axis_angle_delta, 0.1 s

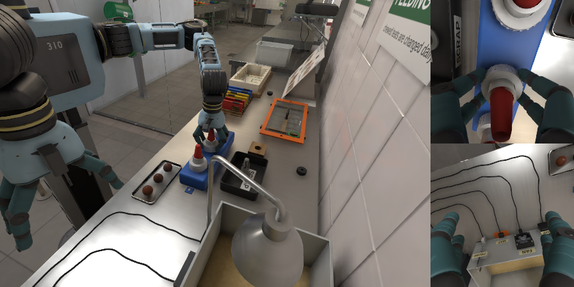R 508 -140 244, 0 0 -100, 0 100 0, 112, tips 19 -66 131, 19 66 131, -19 66 131, -19 -66 131. L 441 294 75, 0 0 -100, -90 -43 0, 39, tips 19 27 130, 19 -28 131, -19 -28 131, -19 27 131. Camera 797 -175 515, -47 65 -60, 79 61 5

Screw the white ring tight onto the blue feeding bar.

right position: 0.0 0.0 0.0; rotation: 0.79 -0.24 -0.57 0.1
left position: 0.0 0.0 0.1; rotation: 0.00 0.00 -1.00 33.0; gripper: 2.3; thumb: 0.0 -1.8 -0.5; index: 0.0 2.6 -0.9; middle: 0.0 2.6 -0.9; ring: 0.0 -2.6 -0.9
